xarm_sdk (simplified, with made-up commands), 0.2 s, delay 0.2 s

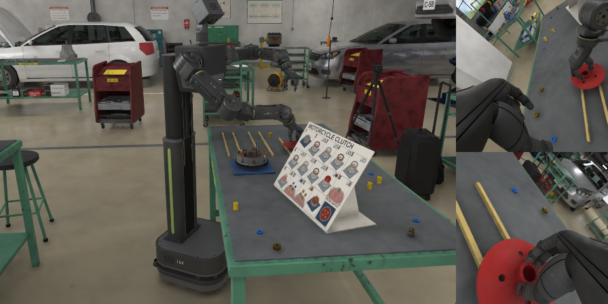R 549 80 899, 0 1 -100, 56 83 0, 23, tips 13 21 104, 20 57 105, 5 57 105, -8 34 50, -18 33 45. L 452 302 1138, 0 0 -100, -91 42 0, 34, tips 13 -8 105, 13 -71 105, 5 -37 62, -8 -34 56, -18 -33 50. Base. Camera 1082 -1905 1504, -40 86 -31, 91 42 0
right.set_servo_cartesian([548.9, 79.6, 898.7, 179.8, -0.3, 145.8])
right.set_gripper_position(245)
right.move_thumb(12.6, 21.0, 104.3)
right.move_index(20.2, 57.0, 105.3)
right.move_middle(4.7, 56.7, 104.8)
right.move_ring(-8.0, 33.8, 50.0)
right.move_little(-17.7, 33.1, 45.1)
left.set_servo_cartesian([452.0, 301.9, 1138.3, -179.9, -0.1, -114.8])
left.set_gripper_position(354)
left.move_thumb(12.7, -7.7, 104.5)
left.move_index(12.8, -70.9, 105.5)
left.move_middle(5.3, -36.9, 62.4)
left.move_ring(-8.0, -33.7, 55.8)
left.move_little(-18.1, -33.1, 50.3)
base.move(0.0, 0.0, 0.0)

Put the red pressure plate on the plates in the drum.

right.set_servo_cartesian([548.8, 79.6, 906.7, 179.9, -0.4, 145.8])
right.set_gripper_position(87)
right.move_thumb(14.7, 42.9, 97.2)
right.move_index(18.3, 44.4, 101.4)
right.move_middle(4.3, 46.7, 100.9)
right.move_ring(-8.4, 34.8, 47.3)
right.move_little(-17.5, 33.8, 44.1)
left.set_servo_cartesian([451.9, 302.1, 1138.2, -179.9, -0.1, -114.8])
left.move_thumb(12.8, -7.7, 104.5)
left.move_middle(5.3, -37.0, 62.4)
left.move_ring(-8.1, -34.4, 55.3)
left.move_little(-18.0, -33.2, 50.3)
